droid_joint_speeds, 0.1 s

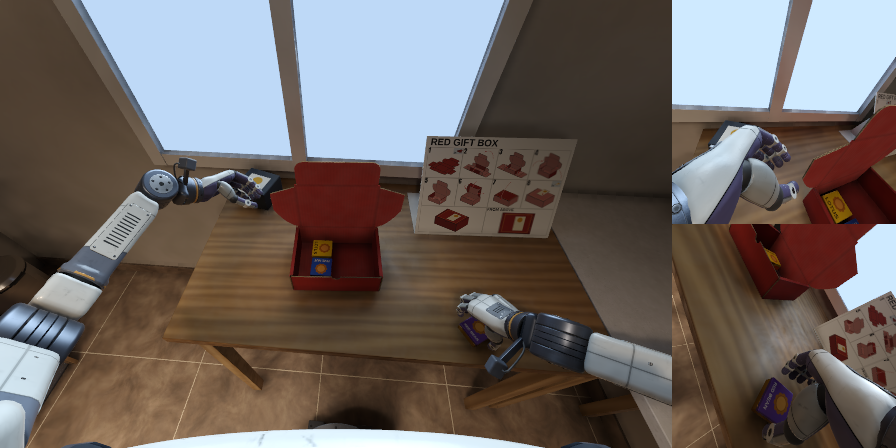R joints -6 78 -42 125 14 -38 43, 359 -330 54, 3 -18 -98, 90 44 -6, 74, tips 15 2 124, 21 91 125, 4 92 125, -12 92 122, -27 90 109. L joints 37 40 -33 73 93 -49 10, 654 216 188, -6 -76 -64, -100 8 0, 28, tips 15 -25 125, 21 -69 125, 4 -68 125, -12 -69 122, -28 -71 109. Torso joints 841. Base. Head 0 50. Camera 127 0 709, 64 0 -77, 0 -100 0

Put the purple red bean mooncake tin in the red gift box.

[-0.01, -0.22, -0.06, -0.23, -0.11, 0.08, -0.08, 0.22, 0.000, 0.000, 0.000, 0.000, 0.000, 0.000, 0.000, 0.000, 0.000, 0.000, 0.000, 0.000, 0.000, 0.000, 0.000, 0.00, 0.00, 0.00, 0.00, 0.00, 0.00, 0.00, 0.71, 0.000, 0.000, 0.000, 0.000, 0.000, 0.000, 0.000, 0.000, 0.000, 0.000, 0.000, 0.000, 0.000, 0.000, 0.000, 0.000, 0.000, 0.000, 0.00, 0.00, 0.00]
